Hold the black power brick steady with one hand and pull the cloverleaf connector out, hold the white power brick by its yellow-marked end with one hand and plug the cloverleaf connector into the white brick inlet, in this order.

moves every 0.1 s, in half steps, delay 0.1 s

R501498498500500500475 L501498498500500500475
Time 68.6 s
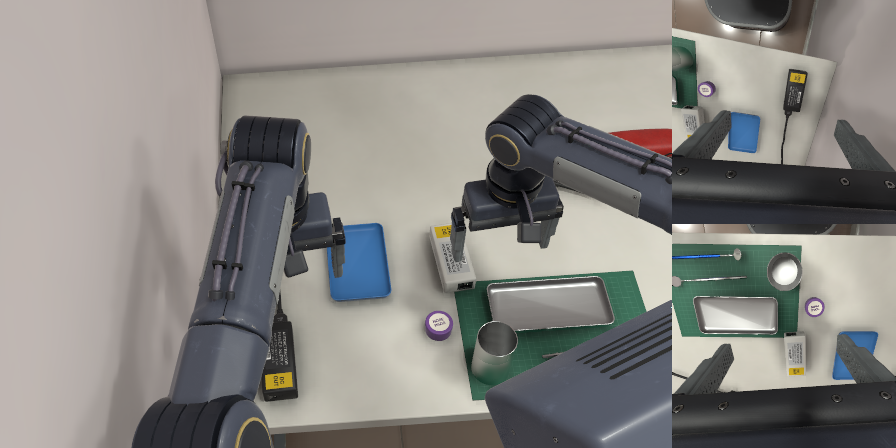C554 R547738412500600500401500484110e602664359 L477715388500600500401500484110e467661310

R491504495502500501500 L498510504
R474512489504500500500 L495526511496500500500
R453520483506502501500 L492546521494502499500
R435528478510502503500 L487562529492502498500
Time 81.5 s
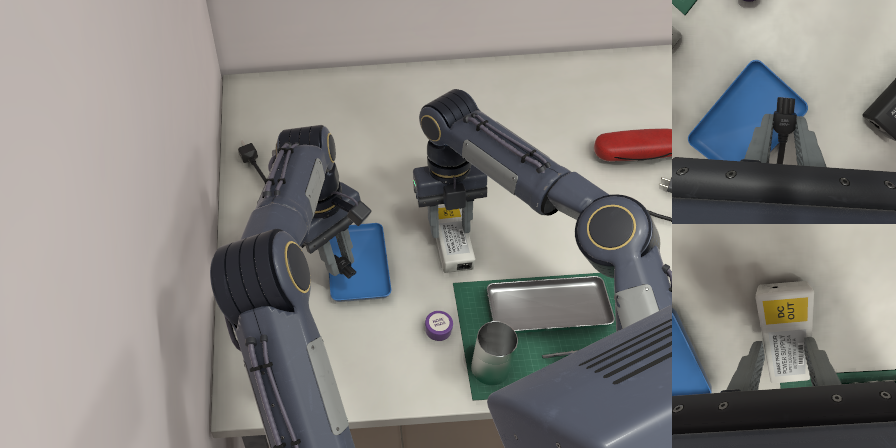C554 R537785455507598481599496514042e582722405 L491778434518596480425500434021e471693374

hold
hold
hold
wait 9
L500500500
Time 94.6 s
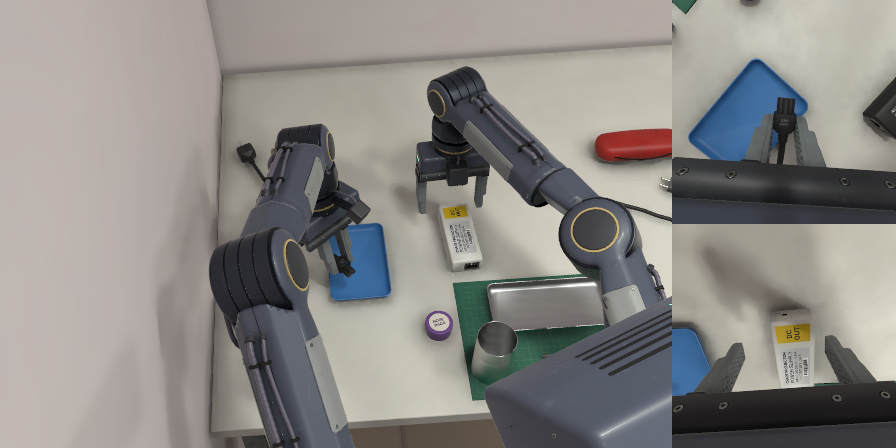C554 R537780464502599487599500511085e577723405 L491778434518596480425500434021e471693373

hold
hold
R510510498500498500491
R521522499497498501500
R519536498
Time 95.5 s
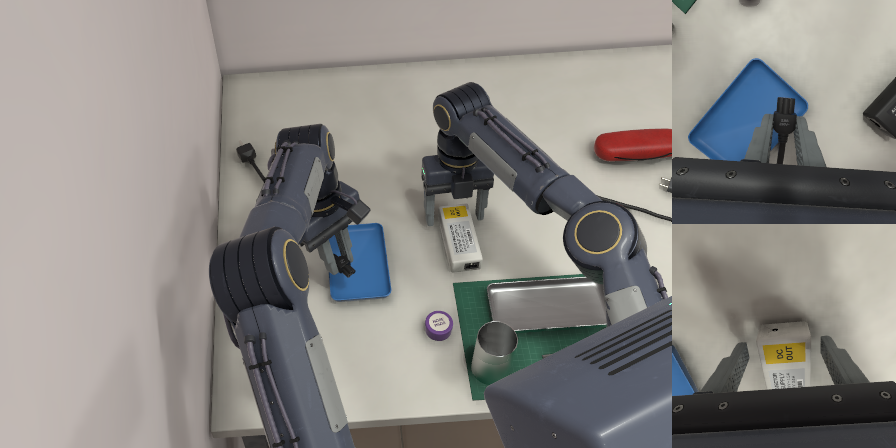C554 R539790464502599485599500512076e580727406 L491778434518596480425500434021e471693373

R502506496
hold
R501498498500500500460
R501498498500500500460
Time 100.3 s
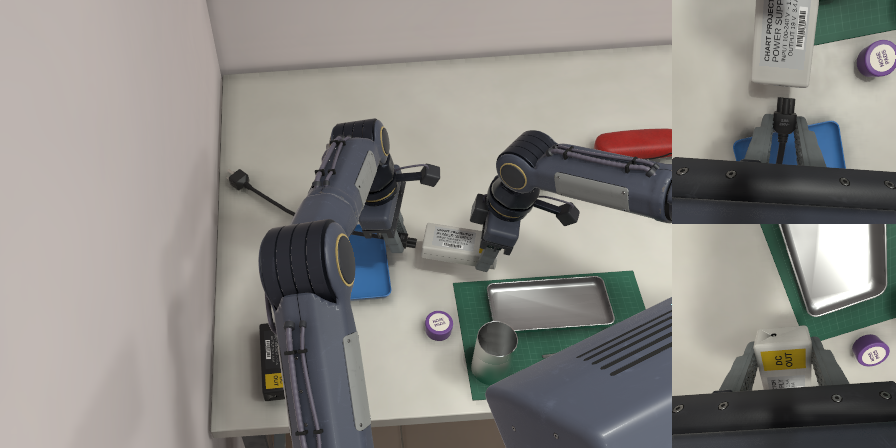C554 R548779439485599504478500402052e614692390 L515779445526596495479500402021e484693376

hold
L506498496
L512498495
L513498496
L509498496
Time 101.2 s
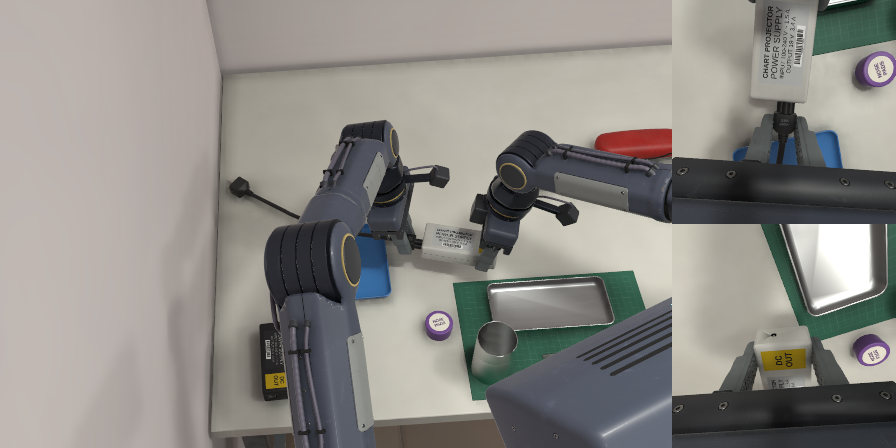C554 R548779439485599504478500402052e614692390 L518779444526596495479500402021e486692376

hold
hold
R496498498 L509498496
R494498499501502503500 L519498494499500497500
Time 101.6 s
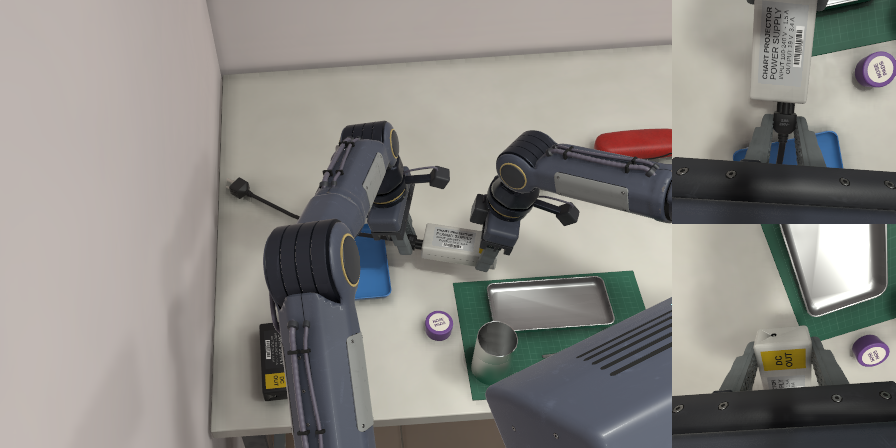C554 R548779439485599503478500402052e614692390 L519779444526596495478501402021e486692376

R488498501 L524498492
R483498503502500505500 L529496492498500495500
R479498503504500506500 L530496490499500493500
R475498501503502508500 L534496490497502492500
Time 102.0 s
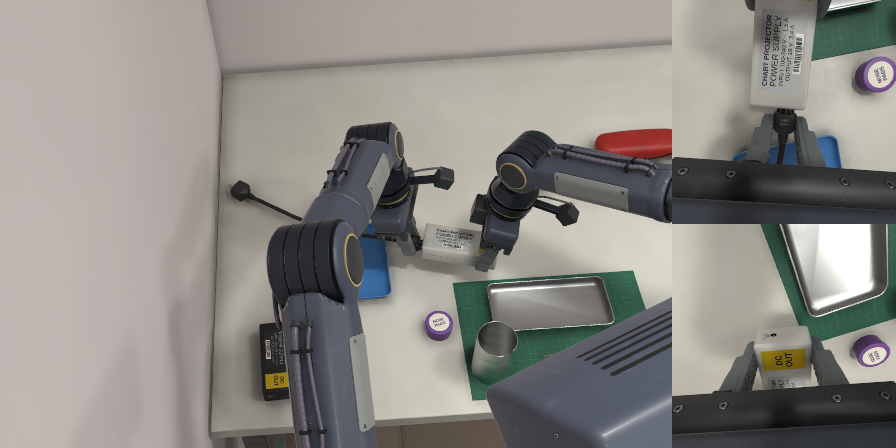C554 R548779440484599503479500402052e614693390 L520779444526596495479500402021e486692376

R473496500 L534494490
R475496501
R484494501503500504500 L522496491499502493500
R493494496502500501500 L513496493500502496500
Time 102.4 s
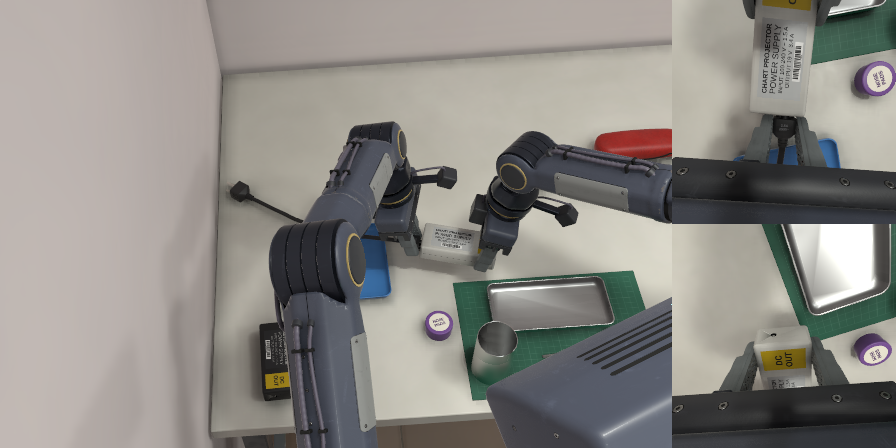C554 R548779440484599504478500402052e614693390 L521779444526596494479500402022e487692376

R500492496501500498500 L504496497501502498500
R507492495 L496496500501502503500
R506494496501500498500 L493498501
hold
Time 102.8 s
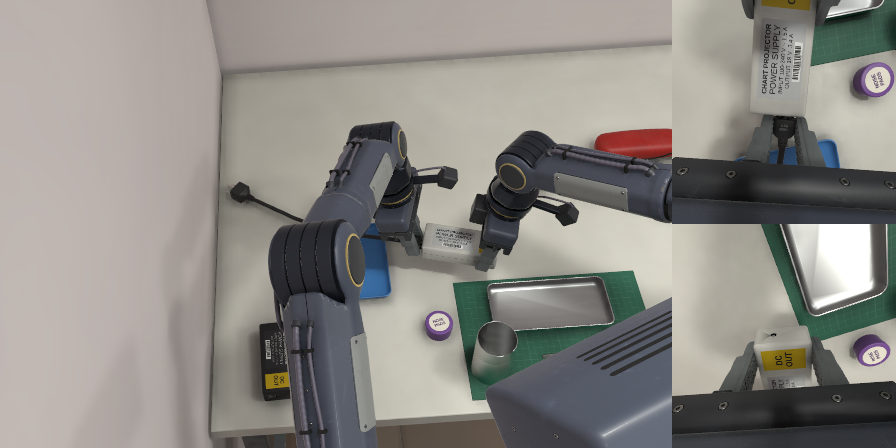C554 R549778439485599504478501402052e613691390 L522778443527596494478500402021e487692376

hold
hold
R502498496499500502500 L496500498
R499498497 L499500497500498500510
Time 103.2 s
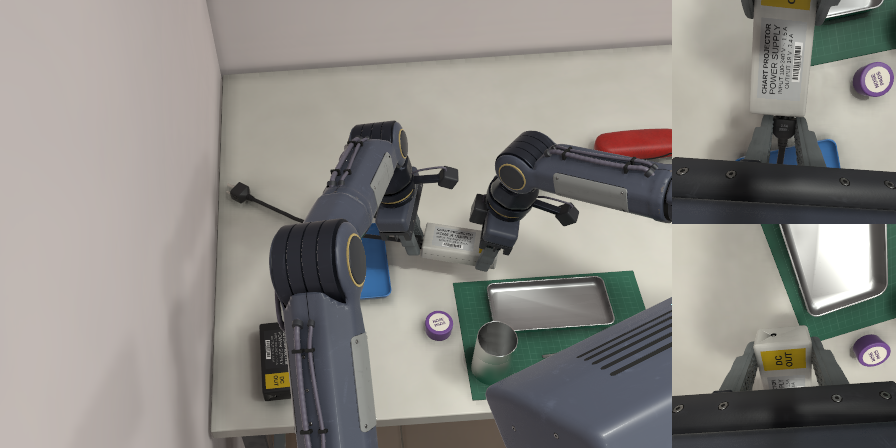C554 R548779439485599504478501403052e613692390 L521778443526596494478500402021e487692376

L501500498500498500506
hold
hold
hold
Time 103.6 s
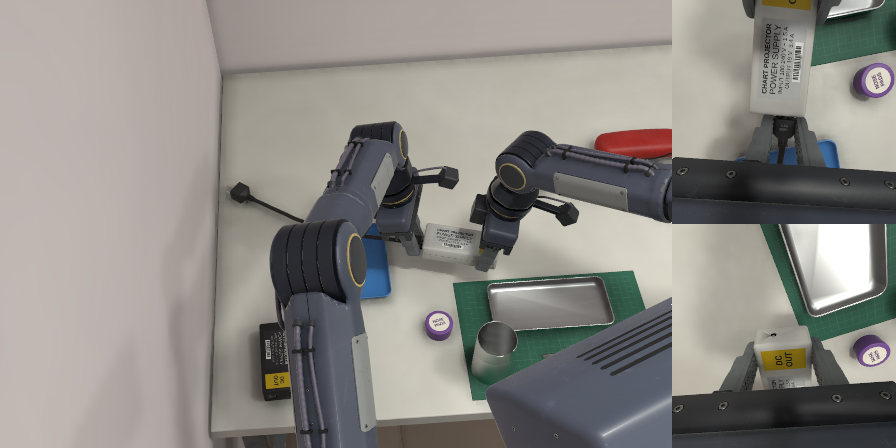C554 R548779439485599504478500403052e613692390 L522778443527596494479500402027e487692376

hold
L496500498
L485502499502500505500
L474504503503502513500
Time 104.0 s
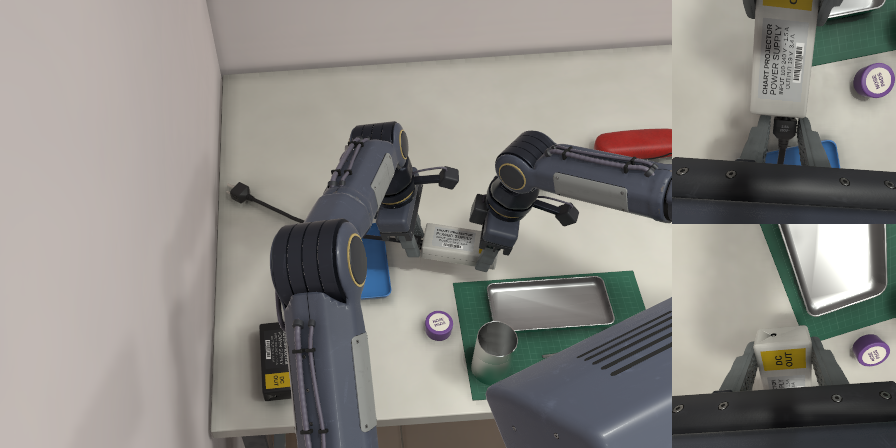C554 R548779439485599504478500403052e613692390 L520779444525597495479500402027e487692376

L473502504504502513500
L476502503503500513500
L484500501
hold
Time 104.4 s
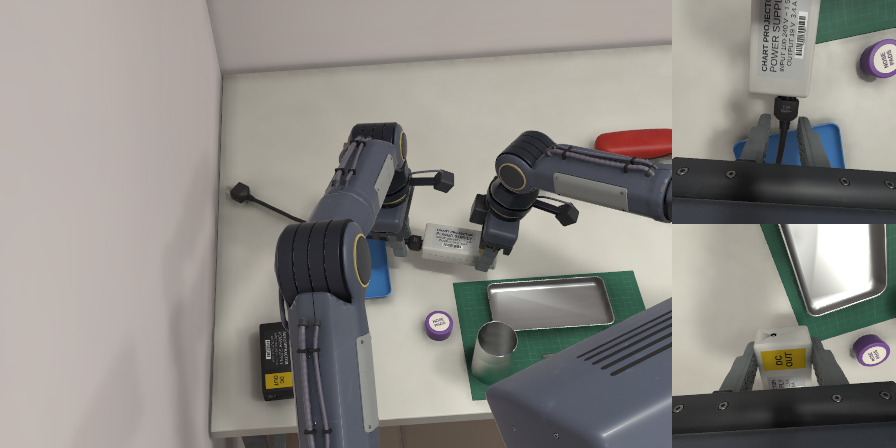C554 R548779439485599504478500403052e613692390 L516780445517598496478500402027e489691376

hold
L501500498500500500479
hold
hold
hold
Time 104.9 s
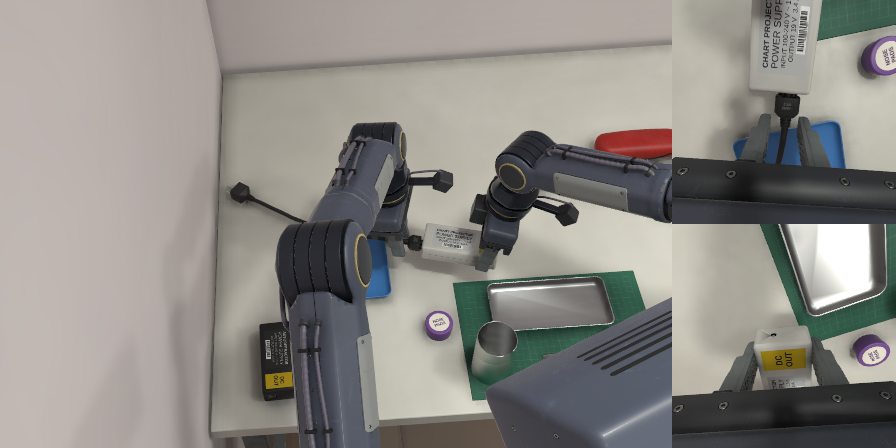C554 R548779439485599504478500403052e613692390 L516780445517598496478500402019e489692376

hold
hold
hold
hold
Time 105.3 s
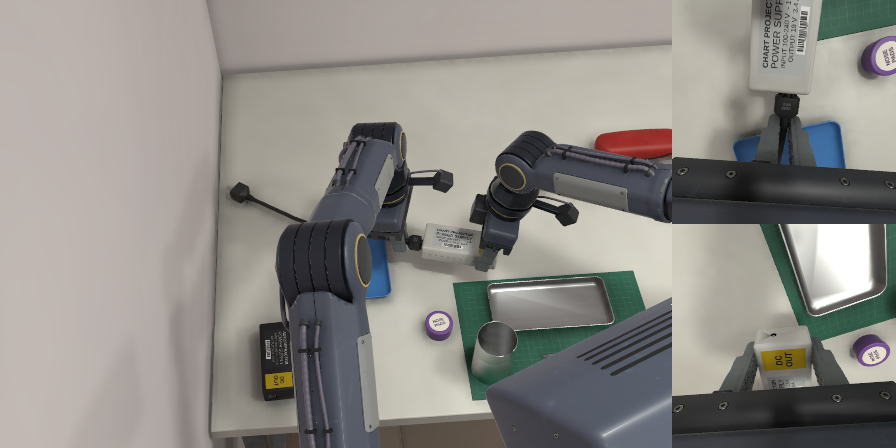C554 R548779439485599504478500402052e613692390 L516780445517598496478500402009e489692376

hold
hold
R498496499
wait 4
R496496500501500503500 L507498495
R491498500502500505500 L514498494501500498500
R486498502 L522498493500502496500
R479498501501502507500e497512510 L527498491498502495500
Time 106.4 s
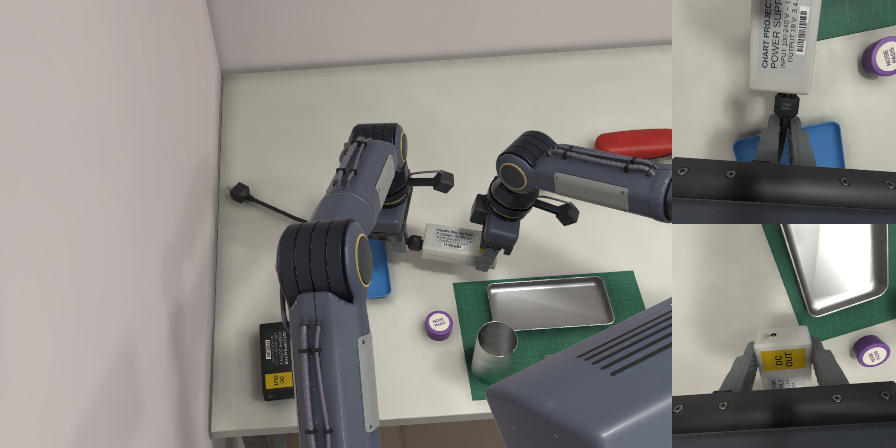C554 R548779440485599504478500402052e613692390 L516780445517598496479500402010e489691376

R475496501e497514510 L530498490499502493500
R474496503503502508500 L534496490
L534496490497502492500
hold
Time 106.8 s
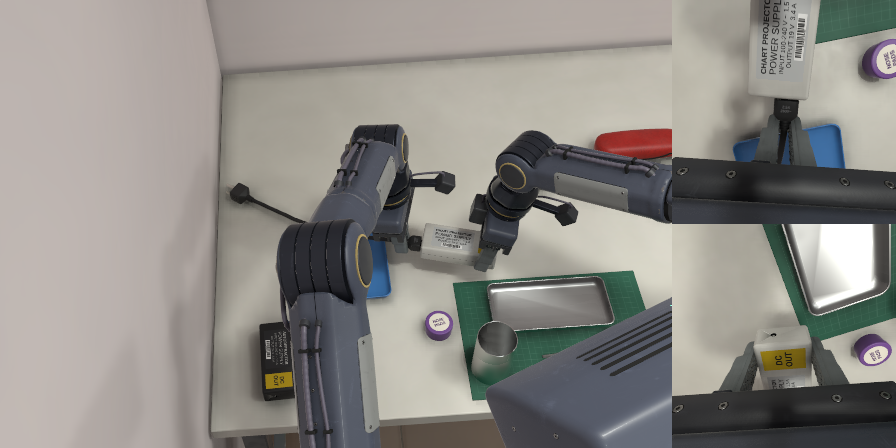C554 R548779440484599503478500402052e614693391 L517780445517598496479500402010e489692376

R483494498502502505500 L522496493498502495500
R490492497503502504500 L512496495499502497500
R497490496502500501500 L504496496500502500500
R504492496501500498500 L496496498
